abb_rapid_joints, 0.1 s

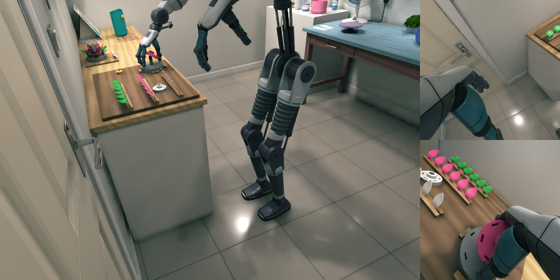R joints 81 96 -108 108 85 -16 -8, 453 -579 874, 1 -1 -100, 95 32 1, 94, tips 21 2 154, 33 117 156, 9 115 155. L joints 92 89 -78 139 78 -80 51, 419 350 1148, -30 0 -96, -96 0 30, 119, tips 22 14 152, 30 -130 154, 6 -130 154. Torso joints 554. Base. Camera 780 1089 1398, -30 -77 -56, -91 41 -7
T_ROB_R: MoveAbsJ [80.5,96.0,-108.0,107.8,84.5,-16.2,-8.2], vmax, fine, tool0;
T_ROB_R: g_MoveTo 93.6;
T_ROB_R: Set_thumb [21.5,2.1,154.3];
T_ROB_R: Set_index [33.4,117.4,155.5];
T_ROB_R: Set_middle [8.9,114.7,154.6];
T_ROB_L: MoveAbsJ [92.4,88.5,-77.6,138.8,78.0,-80.3,51.1], vmax, fine, tool0;
T_ROB_L: g_MoveTo 119.0;
T_ROB_L: Set_thumb [21.5,13.6,151.9];
T_ROB_L: Set_index [29.9,-129.6,153.6];
T_ROB_L: Set_middle [5.8,-130.1,154.5];
Set_torso [554.1];
Set_base [0.0,0.0,0.0];

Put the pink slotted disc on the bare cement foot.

T_ROB_R: MoveAbsJ [82.5,97.8,-107.0,109.8,85.8,-19.6,-9.7], vmax, fine, tool0;
T_ROB_R: g_MoveTo 97.5;
T_ROB_R: Set_thumb [21.5,-1.8,153.3];
T_ROB_R: Set_index [33.4,118.9,154.4];
T_ROB_R: Set_middle [8.9,117.7,154.6];
T_ROB_L: MoveAbsJ [92.1,88.6,-77.8,138.7,77.9,-80.2,51.1], vmax, fine, tool0;
Set_torso [555.4];
